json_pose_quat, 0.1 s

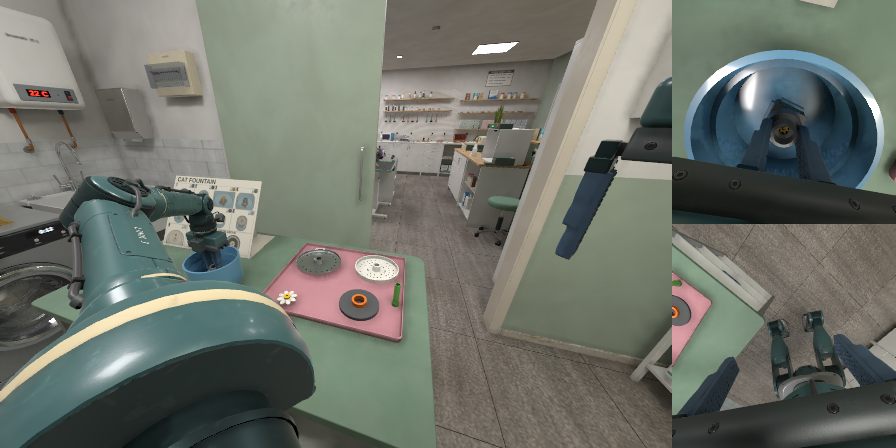R 350 30 377, 0 0 -100, 0 -100 0, 110. L 119 786 55, 0 1 -100, 59 -81 -1, 28. Base. Head 54 24. Camera 83 72 473, 53 74 -41, 81 -59 0
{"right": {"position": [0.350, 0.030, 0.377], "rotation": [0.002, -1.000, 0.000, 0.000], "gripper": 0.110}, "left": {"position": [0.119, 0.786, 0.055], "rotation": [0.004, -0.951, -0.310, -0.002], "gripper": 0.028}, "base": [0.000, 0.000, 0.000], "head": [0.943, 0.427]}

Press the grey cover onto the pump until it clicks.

{"right": {"position": [0.351, 0.033, 0.377], "rotation": [0.000, -1.000, 0.000, 0.000]}, "left": {"position": [0.119, 0.787, 0.036], "rotation": [0.003, -0.951, -0.308, 0.004], "gripper": 0.019}}
